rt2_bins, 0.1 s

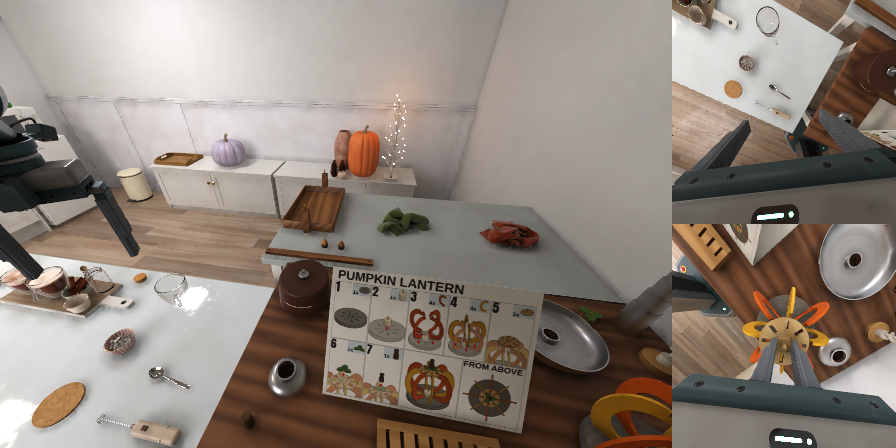R 280 -558 202, 0 1 -100, 63 -77 -1, 26. L 419 472 352, 0 0 -100, 48 -88 0, 128. Base. Camera 141 6 639, 82 6 -56, 8 -100 0

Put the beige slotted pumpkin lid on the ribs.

0 129 128 127 128 128 128 223 128 128 128 128 128 128 0 128 128 128
